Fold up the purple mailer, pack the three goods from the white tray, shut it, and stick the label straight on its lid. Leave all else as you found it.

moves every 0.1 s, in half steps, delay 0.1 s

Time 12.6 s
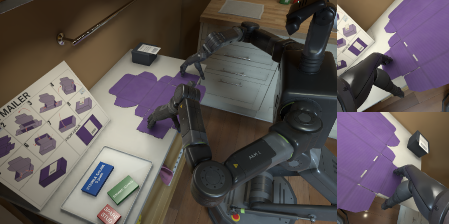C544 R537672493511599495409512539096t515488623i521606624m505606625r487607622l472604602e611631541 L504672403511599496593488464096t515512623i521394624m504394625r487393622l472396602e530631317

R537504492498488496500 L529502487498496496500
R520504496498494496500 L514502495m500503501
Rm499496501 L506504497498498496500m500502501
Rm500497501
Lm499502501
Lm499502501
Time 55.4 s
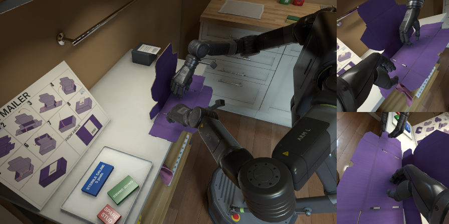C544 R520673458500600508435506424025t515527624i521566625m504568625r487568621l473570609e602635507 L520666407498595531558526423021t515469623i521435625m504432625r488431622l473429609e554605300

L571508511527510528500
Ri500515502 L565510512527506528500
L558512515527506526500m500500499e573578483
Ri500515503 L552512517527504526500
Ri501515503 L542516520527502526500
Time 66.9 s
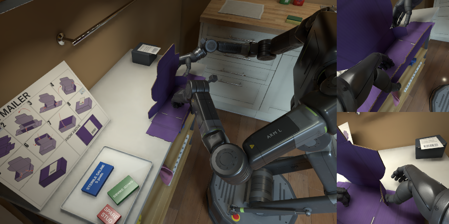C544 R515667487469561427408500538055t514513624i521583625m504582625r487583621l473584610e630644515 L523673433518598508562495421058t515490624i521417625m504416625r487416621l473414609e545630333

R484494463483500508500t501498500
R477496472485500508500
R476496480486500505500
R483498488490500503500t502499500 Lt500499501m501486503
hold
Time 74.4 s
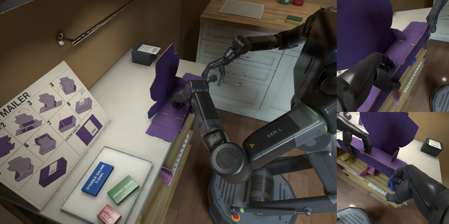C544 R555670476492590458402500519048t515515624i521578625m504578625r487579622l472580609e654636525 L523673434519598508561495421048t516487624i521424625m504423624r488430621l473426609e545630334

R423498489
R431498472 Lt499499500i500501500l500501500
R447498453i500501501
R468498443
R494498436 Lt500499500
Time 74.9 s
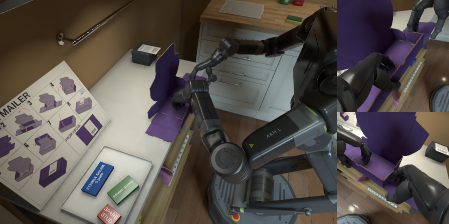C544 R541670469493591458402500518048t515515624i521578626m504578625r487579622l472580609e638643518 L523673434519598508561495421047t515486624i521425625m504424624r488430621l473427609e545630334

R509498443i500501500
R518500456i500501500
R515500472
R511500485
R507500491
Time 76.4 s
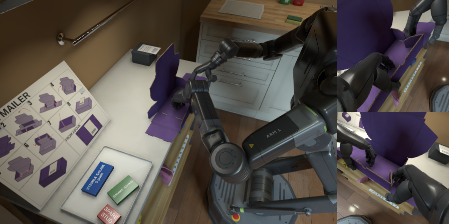C544 R540669469493591458402500518047t515515624i521577625m504578625r487579622l472580609e638644517 L523673434519598508561495421047t515486624i521425625m504424624r488430621l473427609e545630334

R516498537500498500500i500501500
R519498532502492502500
R519498534504478504500
R514496537509464507500
R506492540515450509500
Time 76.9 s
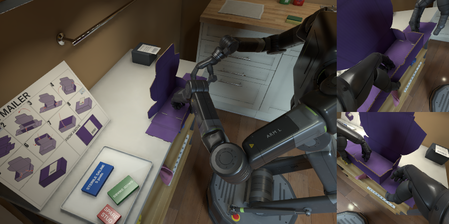C544 R545669478496592460400498505048t515515624i521578625m504578625r487579622l472580609e643637524 L523673434519598508561495421047t515486624i521425625m504424624r488430621l473427609e545630334

R502490540519442512500
R504490540519438514500
R516494545518440520500
R541500550513448533500
R562510556506458544500
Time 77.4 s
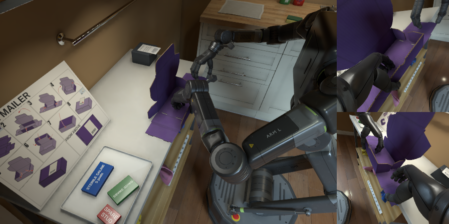C544 R548668489497596473410485458048t515515624i521578625m504578625r487579622l472580609e645629530 L523673434519598508561495421047t515486624i521425625m504424624r488430621l473427609e545630334

R575520551495470551500
R572528541487480555500
R563540528481490558500
R552552517478500560500
R541568508474510559500
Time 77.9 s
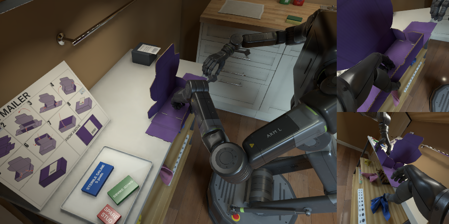C544 R562675498460583461434444450048t515515624i521578625m504578625r487579622l472580609e670634523 L523673434519598508561495421047t515486624i521425625m504424624r488430621l473427609e545630334

R530578501473516555500
R516572494476518544500
R497556486481518534500
R467536473488514521500
R448520465493510511500
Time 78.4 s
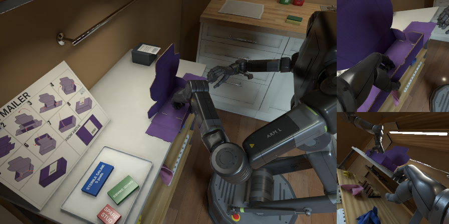C544 R564688497431557456452418469048t515515624i521578625m504578625r487579622l472580609e673653500 L523673434519598508561495421047t515486624i521425625m504423624r488430621l473427609e545630334

R457506474
R481502488
hold
hold
Rm499500500
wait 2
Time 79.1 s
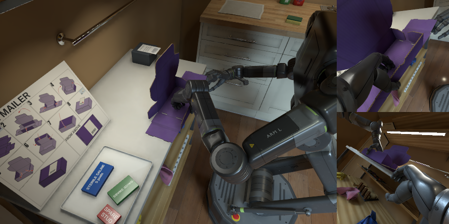C544 R558690493428554457453416472048t515515624i521578625m504578625r487579622l472580609e668658494 L523673434519598508561495421047t515486624i521425625m504423624r488430621l473427609e545630334

R498498498
hold
Rm500501500
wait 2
R501476494500502500500t500503500i500497500m500498500r500497500l500497500
R505454489t500507500
R506446495504490500500t501518497i500491499m500495499
R500454504510474501500t502527493i499486497m500492498e489474555
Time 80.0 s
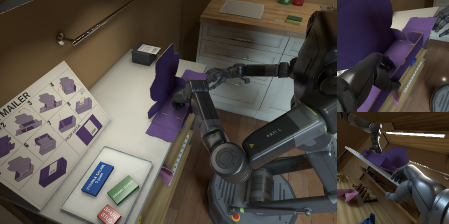C544 R559684492427554458453416473041t515520624i521576625m504576625r487576622l472578609e670657494 L523673434519598508561495421047t515486624i521425625m504423624r488430621l473427609e545630334

R495466511514456503500t500495500i500501500m501500500e455468577
R491474515518446502500t499486503m500503501
R489476515520440502500
R487472513520440502500 Lm500500501
R483466510520438502500t500498500
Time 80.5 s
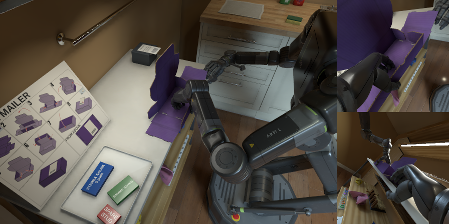C544 R558676494449561439474422444041t515519625i521575625m504575625r487575622l472578609e655649512 L523673434519598508561495421047t515486624i521425625m504424624r488430621l473427609e545630334

R476462506520442502500
R462458504514458501500
R448458501504478498500
R434462498495496494500
R425464491491506493500
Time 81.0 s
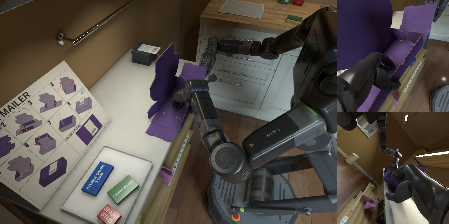C544 R549668495468566432492426433041t515518624i521575625m504575625r487576622l472578609e632643517 L523673434519598508561495421047t515486624i521425625m504424624r488430621l473427609e545630334

R433464470489512493500e463498490
R447462449485516491500
R455464426481522488500
R454466418477524486500
R468476439483518492500
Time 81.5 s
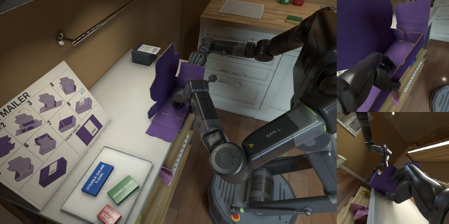C544 R536660485465560428479420443041t515518624i521575625m504575625r487576622l472578609e627644514 L523673434519598508561495421047t515486624i521425625m504424624r488430621l473427609e545630334

R485488473m500501500
hold
R500498500500500500500i500502501
hold
hold
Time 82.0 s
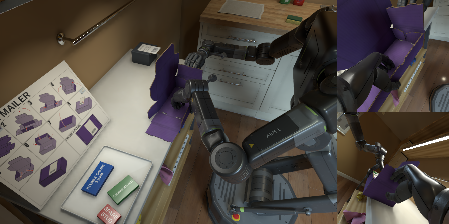C544 R533658479462557427474418449041t515518624i521574625m504576625r487576622l472578609e628648511 L523673434519598508561495421047t515486624i521425625m504424624r488430621l473427609e545630334

Ri500502500
R495498492
R488496483
R483496469502500500500i499502500
R480498460506500497500
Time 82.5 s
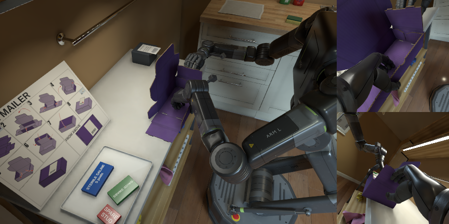C544 R532657477463557427474418449042t515518624i521575625m504576625r487576622l472578609e627648510 L523673434519598508561495421047t515486624i521425625m504424624r488430621l473427609e545630334

R480502458513502493500i500503500e490494505
R482504462525502486500i500504501
R487504469538500480500
R490504477548500475500
R492506481554500473500
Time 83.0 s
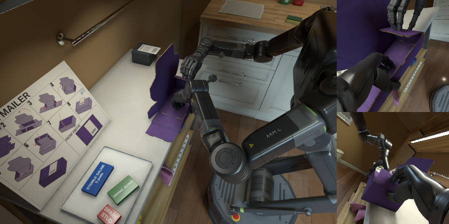C544 R528659469471577443465436432042t515518624i521577626m504575625r487576622l472578609e624643514 L523673434519598508561495421047t515486624i521425625m504424624r488430621l473427609e545630334

R492510483555500471500i500499500
R492514485555500471500i500498500
R493518487552500473500m500501501
R493522489550500475500i500499499
R495524490546500475500
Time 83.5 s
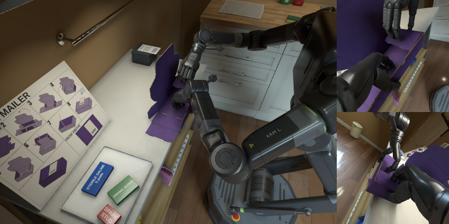C544 R527663468491598482455480413042t515518624i521576626m504576625r487576622l472578609e613631519 L523673434519598508561495421047t515486624i521425625m504424624r488430621l473427609e545630334

R497518492536500482500
R500512498519502490500
R500504500
hold
hold
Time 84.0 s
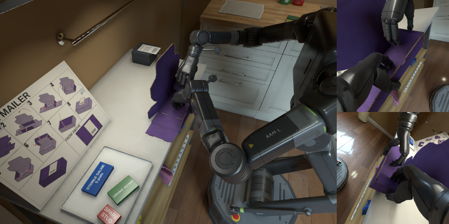C544 R527666467499600498453498412042t515518624i521576625m504576626r487576622l472578609e607628517 L523673434519598508561495421047t515486624i521425625m504424624r488430621l473427609e545630334

R502512502502498500500t500505500i500496500r500495500l500494500
R502524504504496498500
R504536504t500505500i500496500r500495500l500495500
R505536506502496498500t500506499m500498499r500499500
R505530506500496500500m500498499r500499500
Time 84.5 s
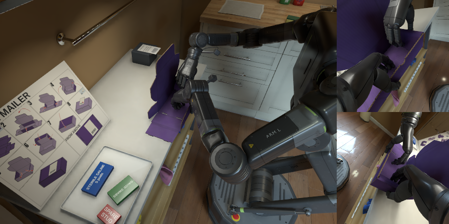C544 R528671468500600500455500410035t515524624i521572625m504576625r487571622l472572609e608630516 L523673434519598508561495421047t515486624i521425625m504424624r488430621l473427609e545630334

R505516506500496500500t500506499i500497500m500497499r500499500l500499500
R505506506500496500500i500496499m500497500r500498499l500498500
R505502506500496500500t501505499i500495499m500497500r500497499
R505500506498496500500t501505499i500494499m500497500l500498500
R505498508498496500500t501506499i500494499m500497500
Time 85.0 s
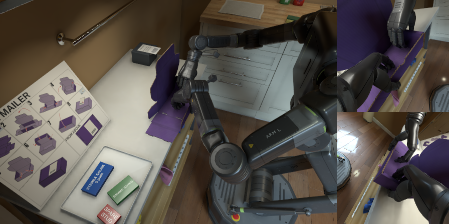C544 R528674469500600499459499409027t515529623i521570625m504572625r487570621l472569609e608630516 L523673434519598508561495421047t515486624i521425625m504424624r488430621l473427609e545630334

R507498509498496502500t500506499i500492499
R505496510496498502500t500507498i500491498m500496499r501497500l500499500
R505496508t500507498i500490498m500495499l500498500
R503496508t500508498i500488498
R503494506t500509498i500488497m500494498r500496499
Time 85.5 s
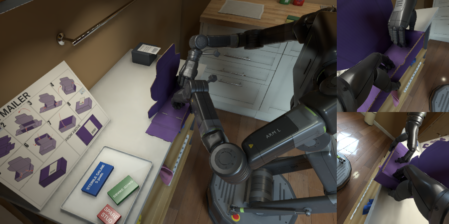C544 R529673470499600497460497408023t516532623i521570625m504571625r488569622l472567609e610631517 L523673434519598508561495421047t515486624i521425625m504424624r488430621l473427609e545630334

R503496506t500510497i500487497m500493498l500499500
R503498506504500500500t500511497i500485496m500492498r500495499l500498500
R500500504506500497500t500512496
R500500504506500497500t500513496i499485496
Rt500514495i499486496m500494498r500496499
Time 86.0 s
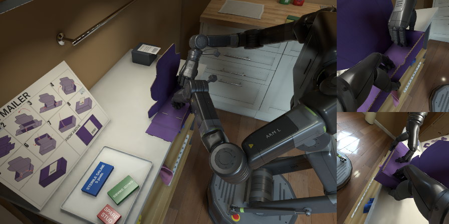C544 R529674471500600499460499408018t516534623i521566625m504567625r488566621l472565609e609630517 L523673434519598508561495421047t515486624i521425625m504424624r488430621l473427609e545630334

Rt500515495i499486496l500499500
Rt500516494i500486496m500494498
Rt501517494i500486496r500497500l500499500
Rt501518494i500486496m501495499l500499500
Rt501518493i499486495m501495498r500497500l500498500
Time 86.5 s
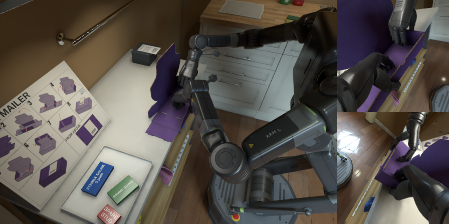C544 R529674471500600500460500408010t516537622i521562624m504563624r488563621l472564609e609630517 L523673434519598508561495421047t515486624i521425625m504424624r488430621l473427609e545630334

Rt500512495i499491497m500497499l500499500
R497496492t500502499i500499500m499501500r500501500l500501500
R495496488500502500500t500497501i501504501m499503501r500503500l500502500
R495496488500504500500t500496501i501505501m500504501r500504500l500503500
R495498488t500497500i500505500m500504500r500503500l500503500
